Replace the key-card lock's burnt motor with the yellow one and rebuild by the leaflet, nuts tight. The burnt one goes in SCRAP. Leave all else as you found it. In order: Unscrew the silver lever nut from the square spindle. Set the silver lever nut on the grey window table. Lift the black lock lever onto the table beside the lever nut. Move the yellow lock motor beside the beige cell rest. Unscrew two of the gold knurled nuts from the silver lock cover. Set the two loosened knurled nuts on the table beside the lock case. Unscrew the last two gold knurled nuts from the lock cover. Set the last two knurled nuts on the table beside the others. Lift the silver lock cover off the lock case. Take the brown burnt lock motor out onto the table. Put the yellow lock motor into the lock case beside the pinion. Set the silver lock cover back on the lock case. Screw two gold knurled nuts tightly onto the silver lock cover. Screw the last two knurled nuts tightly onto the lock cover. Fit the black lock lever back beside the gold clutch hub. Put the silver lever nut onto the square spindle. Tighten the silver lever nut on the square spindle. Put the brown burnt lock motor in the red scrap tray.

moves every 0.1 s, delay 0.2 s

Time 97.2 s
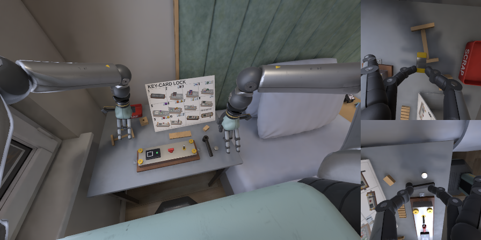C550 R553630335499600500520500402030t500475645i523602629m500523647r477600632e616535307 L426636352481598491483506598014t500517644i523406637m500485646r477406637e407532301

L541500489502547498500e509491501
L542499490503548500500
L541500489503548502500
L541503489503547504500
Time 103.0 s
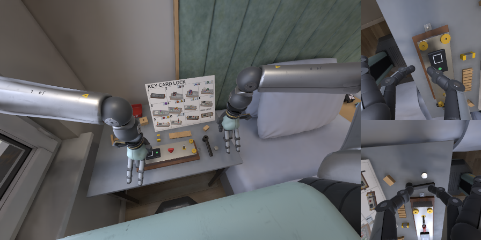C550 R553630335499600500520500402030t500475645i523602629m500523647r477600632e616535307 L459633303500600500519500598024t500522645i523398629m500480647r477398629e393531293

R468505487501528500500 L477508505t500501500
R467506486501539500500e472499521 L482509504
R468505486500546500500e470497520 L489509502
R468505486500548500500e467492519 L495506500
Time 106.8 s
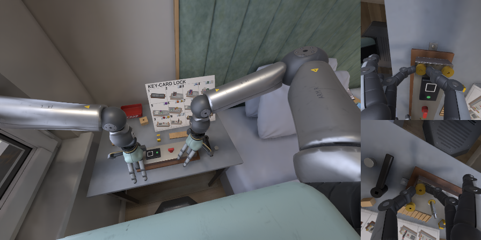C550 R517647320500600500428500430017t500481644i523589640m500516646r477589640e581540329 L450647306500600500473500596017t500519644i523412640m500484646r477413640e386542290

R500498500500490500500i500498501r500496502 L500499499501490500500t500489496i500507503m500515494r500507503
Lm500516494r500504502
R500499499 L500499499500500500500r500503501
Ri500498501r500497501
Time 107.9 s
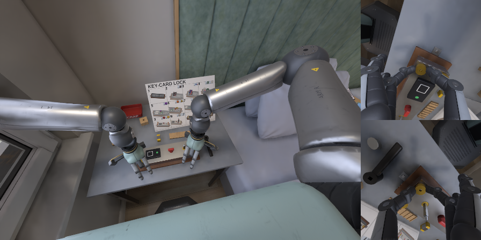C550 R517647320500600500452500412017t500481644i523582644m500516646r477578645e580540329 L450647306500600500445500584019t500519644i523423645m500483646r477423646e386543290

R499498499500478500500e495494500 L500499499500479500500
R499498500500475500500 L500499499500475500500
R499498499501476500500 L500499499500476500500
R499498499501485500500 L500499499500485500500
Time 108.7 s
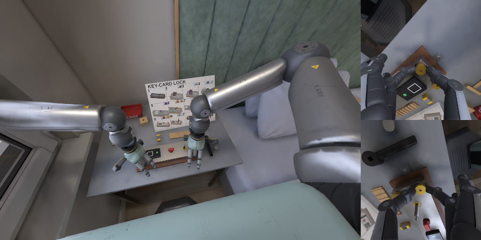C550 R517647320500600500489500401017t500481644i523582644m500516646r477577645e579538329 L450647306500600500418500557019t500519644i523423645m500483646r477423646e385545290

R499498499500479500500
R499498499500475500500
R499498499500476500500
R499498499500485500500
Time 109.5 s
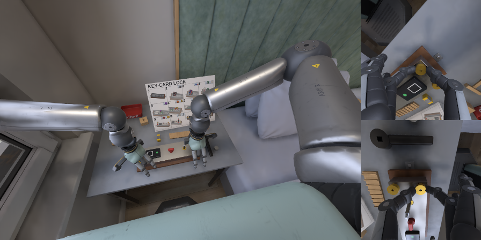C550 R517647320500600500526500404017t500481644i523582644m500516646r477577645e579537329 L450647306500600500418501558019t500519644i523423645m500483646r477423646e385545290

Rt500506498m500490497 Lt500497499m500504499
Rt500499500i500501500m500499500 Lt500501500m500499500r500501500
Ri500501500m500500499 Lr500501500
Rm500500499 Lt500501500
Rt500499499m500500499 Lm500499500
Rt500498500m500501500 Lt500502500i500498499m500498500r500498499
Rt500498500 Lt500502500m500498500
hold
Rt500501500 Li500489494r500489494
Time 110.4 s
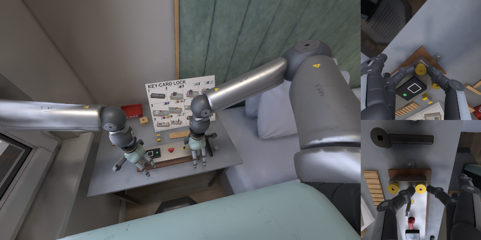C550 R517646320499600500527500404024t500478644i523582644m500520646r477577645e579537329 L450647306500600500418500558025t500522645i523422645m500479647r477422645e385545290

R500500499501504500500t500501500 L500499500i500486492r500486492
R500500499501524500500e499501501 L498499505i500483490r500483490
R501499499500546500500 L495499510i500487491r500488492
R501499500500557500500 L495500514i500490493r500492494
R502500500500554500500e504506500 L499500513501499500500r500494495
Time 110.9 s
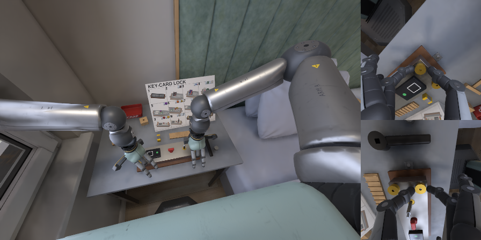C550 R517647320499600500512501401024t500478644i523582644m500520646r477577645e579537329 L450647307500600500418500558027t500523645i523408637m500478647r477409637e385545290

R505500502500533500500 L515500499m500507498e513497510
R511499504 L528500484m500508498e522500516
R516499504 L517498483m500505499
R516499500m500495498 L497499489m500501500
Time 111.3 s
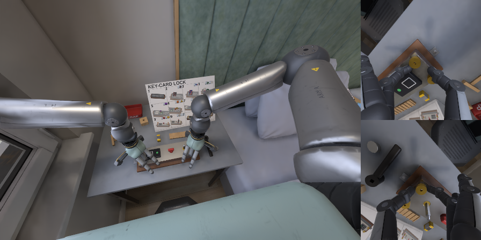C550 R518647321500600500444500417025t500478644i523582644m500521647r477577645e581540329 L451648311501600500418501557029t500523645i523398630m500477647r477400631e387544291

R500499484m500491498 L487500488m500499500
R483499471m500490497 L487500483t500496499
R482499482t500499500i500505497m500497499r500506497 L493500478499500500500t500494499
R490499504i500510493m500502500r500513493 L498499481t500492498
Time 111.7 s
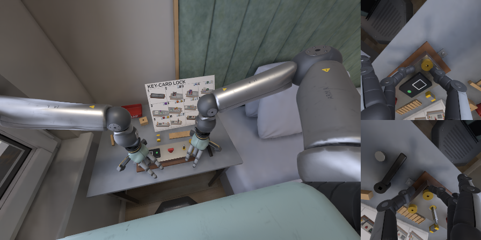C550 R521646319499600500443500418026t500478644i523582644m500522646r477577645e584539327 L453647306500600501418500557031t500528646i523398630m500480646r477399630e387544291

R488499513i500510493m500503501 L487499500t500491498
R483499512r500508495 L474500518t500491498
R478499505t500506499 L483500518t500496499r500499500
R480499501t500508498r500502499 L501500509t500501500i500500499r500499499
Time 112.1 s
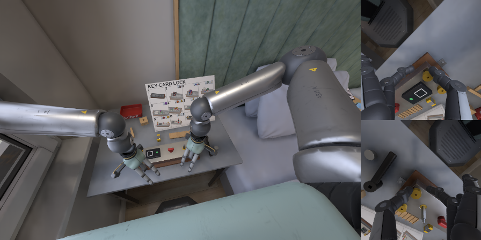C550 R517646318500600500443500418030t500472645i523590639m500520646r477588640e578540330 L449647302500600500418500557028t500524645i523398630m500479646r477399630e383545289

R501499512500500500500t500510498m500501500e501497499 L511499508t500503501m500502500
R521499525t500509498e520495494 L512498513i500498498m500504500
R521500516t500502500i500502499r500502499 L507499517i500498498
R512500497t500498500i500505497r500506496 L504500516m500509499
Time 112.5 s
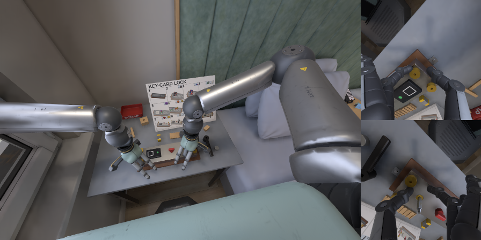C550 R513646321501600500443501418026t500477644i523593636m500521646r477592637e576540331 L447647307501600499418501558030t500522644i523400632m500474647r477398630e384545289

R509500488t500497501i500506496r500506495 L515500500m500510498e514499511
R513500489 L528499482m500510498e520498516
R518500494m500494500 L519499482i500497498m500505499e510502508
R518500496m500493499 L498499489m500499500e494502496
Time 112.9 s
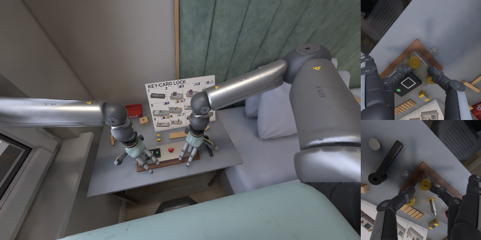C550 R518646323500600500443500418030t500478644i523598633m500526647r477596634e582539329 L451647311500600500418500557027t500524645i523402633m500478647r477398629e388544291

R501500484m500491498r500501500 L488500488i500496496m500497500e488500491
R483499471m500491498 L487500483t500496499m500496501
R481499482i500501499m500498500r500501499 L493500478t500494498i500498498
R489498503i500502498m500502500r500502498 L498500481t500491498
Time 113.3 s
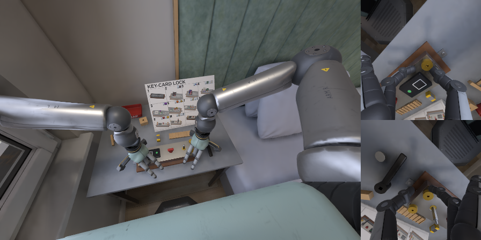C550 R521647319499600500443500418027t500477645i523600632m500522647r477599632e584539327 L453647306500600501418500557030t500528646i523399631m500481646r477398629e387544291

R489498513r500502498 L487500499t500491498
R484499512t500505499i500503497 L474500517t500491498
R479499505500499501500t500507498i500502498 L483500517t500496499
R481499501t500508498 L502500509t500501501
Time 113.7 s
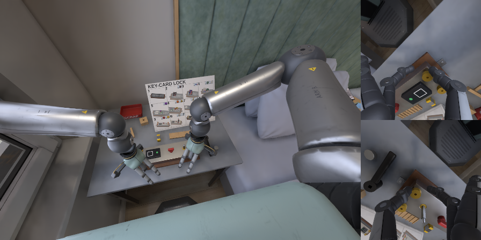C550 R517646317501600500442501418032t500472646i523599632m500521646r477600631e578540330 L449647302500600500418500557028t500524645i523398629m500478647r477398629e383545289

R500499512t500509498 L511499508t500503501
R520500525t500509498 L512499513m500503499
R521500516t500503499r500501500 L507499517
R512500497t500499500i500503498r500501499 L505499516m500509498
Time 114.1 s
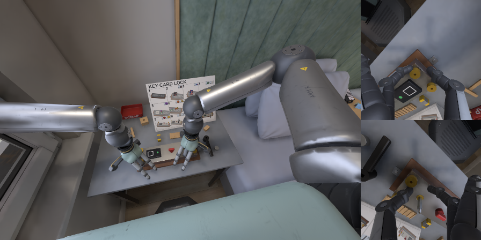C550 R513646321500600500443501418028t500476645i523598633m500522646r477601630e576540331 L447647307501600499418501558030t500522645i523398629m500474647r477398629e384545289

R509499488t500497501m500498500e505497498 L515500500m500510498
R513499488i500504496m500495500 L528500482m500510498
R517499494 L518499482m500505499
R517500497i500502498m500493499 L498499489m500499500
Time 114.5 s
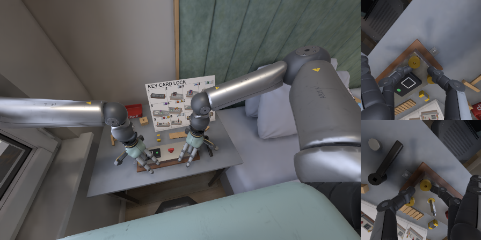C550 R518646323499600500443500418031t500478644i523599632m500527647r477601630e582540329 L451647311500600499418501557027t500523645i523398629m500479646r477398629e387545291

R500500484m500491498 L488500488m500497501
R483499471m500490498 L487500483t500496499m500496501e488498491
R482498482m500497499r500501500 L493500478t500494499e494498495
R489499503m500502500 L497500480t500492498
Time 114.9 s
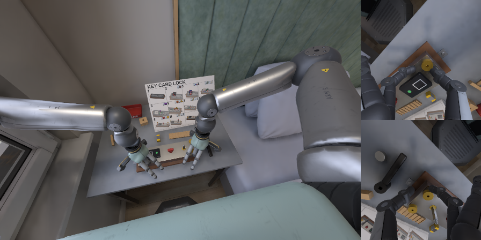C550 R521647319499600500443500418028t500477645i523602629m500522647r477602630e584540327 L453647306500600501418500557030t500529646i523398629m500481646r477398629e386545291

R489499512 L487499499t500491497
R486499512t500505499 L473499517t500491497
R487499506t500507498 L476500516t500496499
Rt500508498 L490500505t500501501r500499500
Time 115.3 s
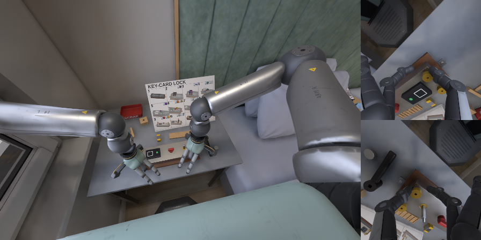C550 R517647318500600500443501418032t500471646i523602629m500521646r477603629e578540330 L449647302500600500418500557028t500524645i523398629m500478646r477398629e383545289

R498499498t500509498 Lt500503501
Rt500509498
R499499497t500510497 L502499500m500503500
R492499496t500511497 L507499501m500503499
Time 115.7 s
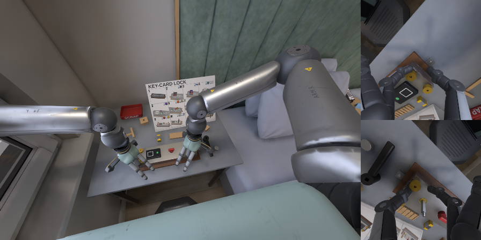C550 R514647319500600501443501418032t500472646i523602629m500522646r477602629e577540330 L443647305501600500418501557028t500522644i523398629m500476647r477397628e380544285

R488499497t500511497 L513499503m500503499
R501500511t500512497 L514499508
R519500525t500510497e520497494 L512499514
R521500516t500503499 L507499518m500506499
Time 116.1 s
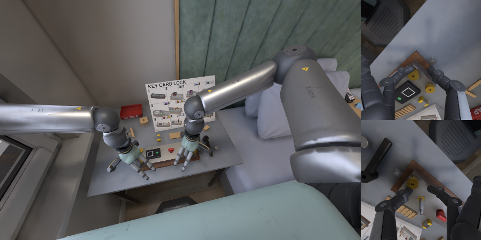C550 R511646319500600501443500418029t500475645i523602629m500522646r477602629e574540331 L446647305500600499418500558028t500523644i523398629m500477647r477397629e382545287

R511499497t500496501 L504499516m500509498
R510500488t500494502 L515499499m500510498e514498511
R513500489 L527500482m500510498
R518500494t500496501m500494499 L518499483
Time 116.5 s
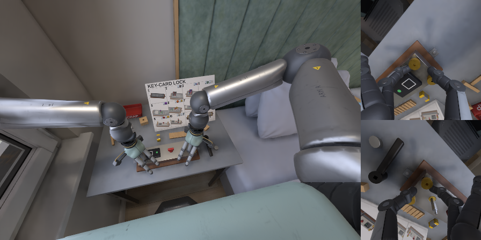C550 R516646324499600500443500418026t500482643i523602629m500526647r477602629e580539329 L449646312500600500418500557032t500523644i523398629m500473647r477397629e385544290

R517500496m500493499 L498499489m500499500
R500499484m500490498 L488500488m500496501
R483499471m500490498 L487501483t500496499
R482499481m500497499 L493500478t500494499m500497501
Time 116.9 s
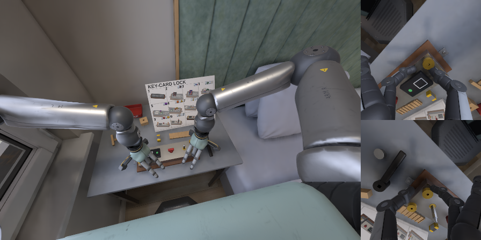C550 R522647321499600500443500418032t500477645i523602629m500527647r477602629e585539327 L454647307500600501418500557027t500527645i523398629m500482646r477397629e389545293

R490499503m500502500 L497500480t500492499
R489499513t500503500m500503501 L487500499t500491498
R484499512t500506499 L474500517t500491498
R480499505t500507499 L483500518t500496499
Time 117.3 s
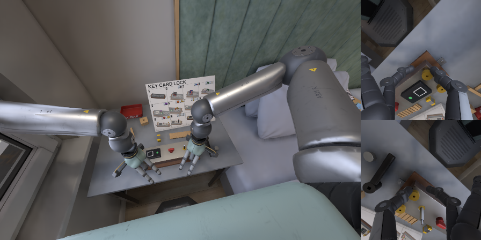C550 R518647316501600500443501418030t500472646i523602629m500519646r477602629e580540330 L451647301500600501418500557032t500528646i523398629m500478647r477397629e385545290

R481499501t500508498m500501500 L502500509t500501500
R500499512t500510498e502497499 L512499508
R520500525t500509498 L512499513t500503501
R521500516t500502499 L506499517m500506499e509496507
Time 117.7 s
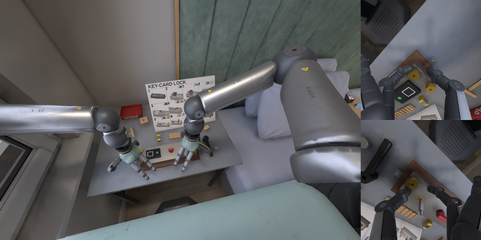C550 R512647319500600500443500418032t500472646i523602629m500521647r477602629e575541331 L446647306500600499418501558028t500521644i523398629m500475647r477397629e382545287

R511500497t500498500 L504499515m500509498
R509499488 L515499499m500510498
R513500488m500496500 L528499482m500510498
R518500493m500494499 L518499482m500505499
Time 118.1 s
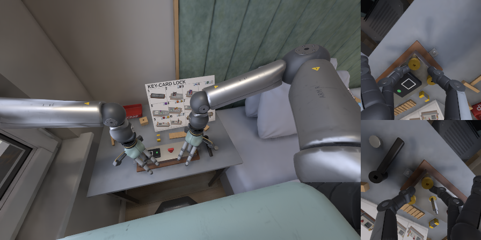C550 R516646325499600500443500418029t500479644i523602629m500526647r477602629e580539329 L449647312500600500418501557033t500523645i523398629m500473648r477397629e385544290

R517500496m500493499 L498499489m500499500
R501499484m500491498 L488500488t500497499m500497500
R483498471m500491498 L487500483t500496499m500496501
R481499482m500498499 L493500478t500493499
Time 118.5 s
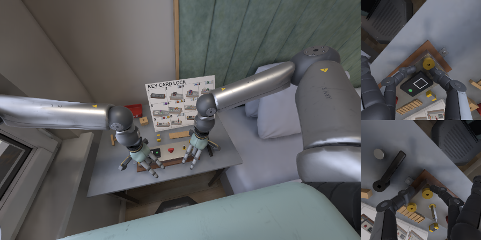C550 R522646321499600500443500418032t500477644i523602629m500527648r477602629e586540327 L454647307500600501418500557027t500527646i523398629m500482646r477397629e388545293

R489499504m500502500e489498503 L497500480t500491498
R489499513t500502500e491497502 L487500499t500490498
R484499511t500505500 L474500518t500491498
R479500504t500506499 L483500517t500496499
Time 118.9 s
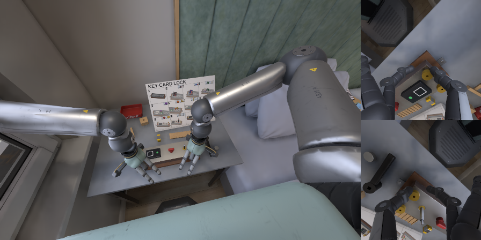C550 R518646316501600500443501418030t500472645i523602629m500520646r477602629e580540330 L451647301500600501418500557031t500528646i523398629m500478647r477397629e385545290

R481499501t500508499 L502500508t500501500
R500499513t500510498 L511499508t500503500
R520499526t500510498 L512499512m500504499
R521500516t500503499 L507499517t500502501m500507499
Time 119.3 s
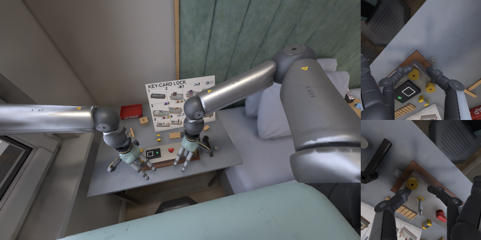C550 R512647319500600500443500418032t500472646i523602629m500521646r477602629e574540331 L446647306500600499418501557028t500521644i523398629m500475647r477397629e382545287

R511500497t500499500 L504499516m500509498
R509500488t500497500 L515499499m500511498e514497511
R514500488 L528499482m500510498
R518500493m500495499 L519499482m500505499
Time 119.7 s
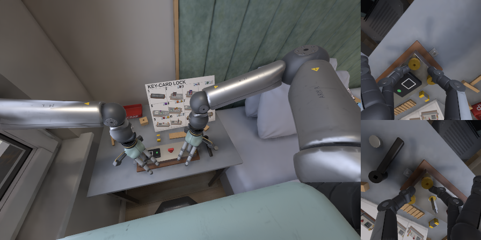C550 R516646325499600500443499418028t500479645i523602629m500525647r477602629e580540329 L448647312500600500418501557033t500524645i523398629m500473648r477397629e385545290

R518500496m500493499 L498499490m500499500
R500499484m500491499e495499501 L485500494t500497499m500496501
R482498471m500491499e476499508 L482501495t500496499
R482498483m500499500e478500507 L488500496
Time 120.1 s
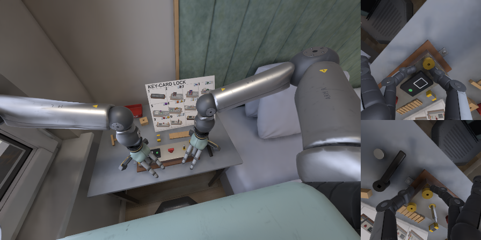C550 R522647321499600500443500418032t500477645i523602629m500526647r477602629e586540327 L454647307500600501418500557026t500527646i523398629m500482646r477397629e388545293

R491499504m500502500e493500503 Lt500497499
R495500516e499500500 Lt500499500
R496500517t500504499
R498500509t500505499
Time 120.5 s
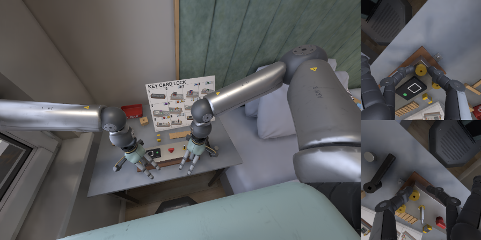C550 R518647316501600500443501418030t500473645i523602629m500520646r477602629e580540330 L450647306500600500418500557027t500523645i523398629m500479647r477397629e385545290

Rt500503500
R501499499t500501500
hold
hold
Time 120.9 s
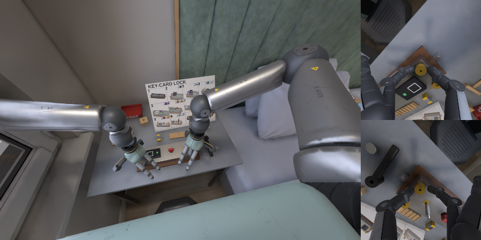C550 R517646320500600500443500418027t500477645i523602629m500522646r477602629e580539329 L450647306500600500418500557027t500523645i523398629m500479647r477397629e385545290

hold
Rt500499500
R500500500
hold
R501500499
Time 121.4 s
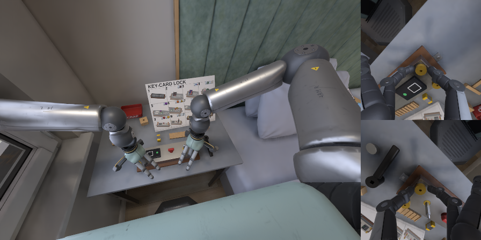C550 R517646320500600500443500418027t500477645i523602629m500522646r477602629e580539329 L450647306500600500418500557027t500523645i523398629m500479647r477397629e385545290

hold
hold
R506499502 L497499505
R511499504 L495500511
R515499504 L495500514
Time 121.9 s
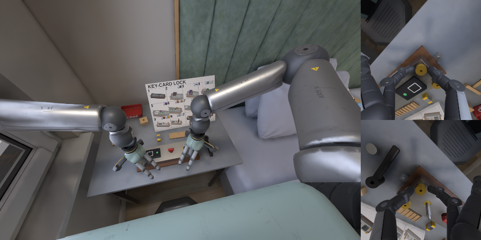C550 R517647320500600500443500418028t500476645i523602629m500522646r477602629e580539329 L450647306500600500418500557027t500523645i523398629m500479647r477397629e385545290

R515499500 L499499513
R500500485m500494499 L515499500m500507499
R483500472m500494499 L528500484m500509498
R483499483m500498500 L516499483
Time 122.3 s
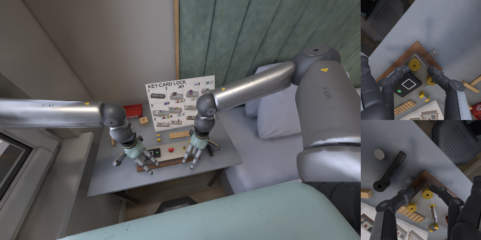C550 R523646322500600500443500418033t500476645i523602629m500526647r477602629e586539328 L449647312501600500418501557033t500523645i523398629m500472648r477397629e385545290

R490498504 L495499489m500501500
R489498512t500503500m500501500 L486500488m500499500
R484499510e487497503 L487500483m500498500e489498491
R480499503t500505499 L494500479t500494498
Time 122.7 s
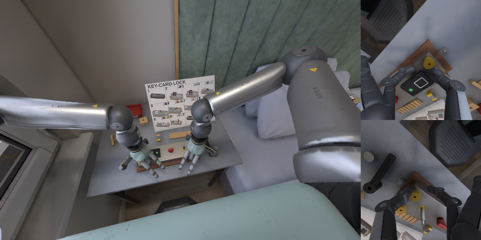C550 R518647316500600500443500418030t500474645i523602629m500521647r477602629e579540329 L454647307500600501418500557028t500526646i523398629m500480646r477397629e388545293

R482498500t500507499 L497500480t500492497
R501499512t500508498 L486499498t500490497
R520499526t500508498 L474499516
R520499516t500503499 L485499518t500498500
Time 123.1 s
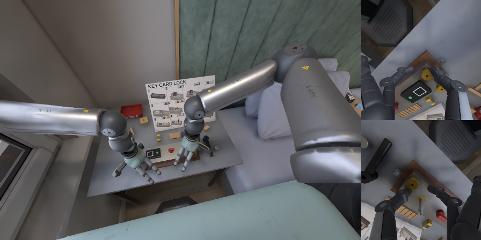C550 R512646319500600500443500418032t500473646i523602629m500522647r477602629e574539331 L451647300500600500418500557032t500528646i523398629m500478646r477397629e386545290

R511500496t500499500 L505499510t500501501
R510500488 L512499508t500502501
R514500489m500496499 L512499513m500502500
R518500495t500498501 L506499517
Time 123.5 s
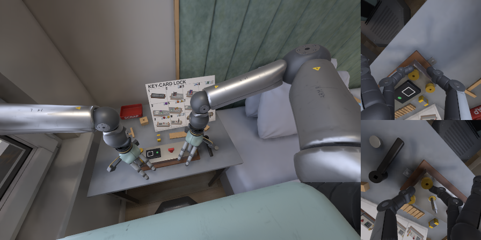C550 R517646325499600500443500418029t500479644i523602629m500525647r477602629e581539329 L446647306500600499418501557028t500522644i523398629m500476647r477397629e382545287

R516500497m500493499 L503499515t500501500m500508499
R499500484t500499500m500492498 L516499499m500510498
R482499471m500493499e475500508 L528500483m500510498e522500517
R483499483m500499500e477498507 L516499483m500504499
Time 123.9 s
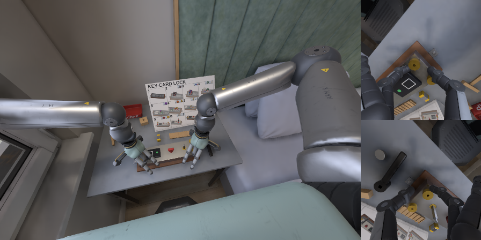C550 R523646322499600500443500418031t500477645i523602629m500525647r477602629e586540327 L448647312500600500418500557033t500523645i523398629m500472648r477397629e385545290

R491499504m500502501 L495499489m500499500
R489499512 L487500488m500497501
R484499509t500503500m500502500 L488500483
R481499502t500505499 L494500479t500494499
